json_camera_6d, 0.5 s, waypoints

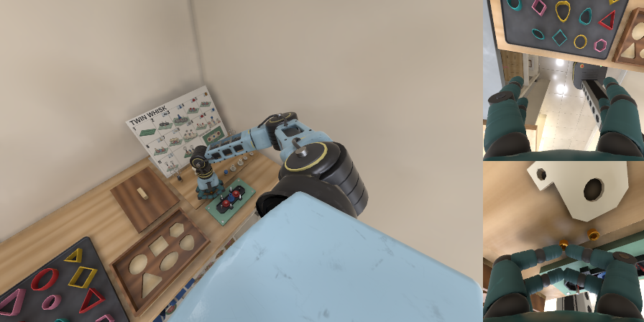R -130 156 745, 8 77 64, 94 -28 22, 3, tips 18 -9 109, 19 10 109, -19 6 108, -19 -6 108. L -431 428 165, 0 64 77, 56 -64 53, 112, tips 19 66 131, 19 -66 131, -19 -66 131, -19 66 131. Base. Head -56 51. Camera 688, 0 -64 -77
{"right": {"position": [-0.130, 0.156, 0.745], "rotation": [-0.346, -0.579, 0.738, 0.935, -0.276, 0.221], "gripper": 0.003, "thumb": [0.018, -0.009, 0.109], "index": [0.019, 0.010, 0.109], "middle": [-0.019, 0.006, 0.108], "ring": [-0.019, -0.006, 0.108]}, "left": {"position": [-0.431, 0.428, 0.165], "rotation": [-0.831, -0.429, 0.354, 0.556, -0.642, 0.528], "gripper": 0.112, "thumb": [0.019, 0.066, 0.131], "index": [0.019, -0.066, 0.131], "middle": [-0.019, -0.066, 0.131], "ring": [-0.019, 0.066, 0.131]}, "base": [0.000, 0.000, 0.000], "head": [-0.982, 0.882]}

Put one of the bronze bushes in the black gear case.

{"right": {"position": [-0.123, 0.141, 0.711], "rotation": [-0.334, -0.583, 0.741, 0.940, -0.267, 0.213], "gripper": 0.000, "thumb": [0.018, -0.007, 0.107], "index": [0.019, 0.006, 0.106], "middle": [-0.019, 0.006, 0.107], "ring": [-0.019, -0.006, 0.107]}, "left": {"position": [-0.431, 0.428, 0.165], "rotation": [-0.831, -0.430, 0.353, 0.556, -0.642, 0.528], "gripper": 0.112, "thumb": [0.019, 0.066, 0.131], "index": [0.019, -0.066, 0.131], "middle": [-0.019, -0.066, 0.131], "ring": [-0.019, 0.066, 0.131]}, "base": [0.000, 0.000, 0.000], "head": [-0.981, 0.881]}
